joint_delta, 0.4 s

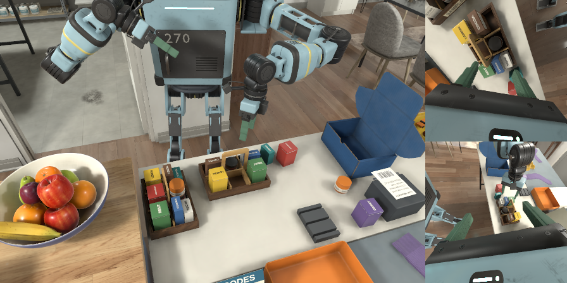R joints 72 35 -35 129 -86 78 -29, 351 -43 394, 8 81 -58, 91 18 38, 110. L joints 92 46 -84 109 -102 83 -52, 468 192 181, 15 -9 -98, -90 41 -17, 74. Torso joints 500. Base. Camera 1174 62 786, -73 2 -68, 1 100 1

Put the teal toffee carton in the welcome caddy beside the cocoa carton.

R501500500500500500501500 L468586523548507472636504 B500500500
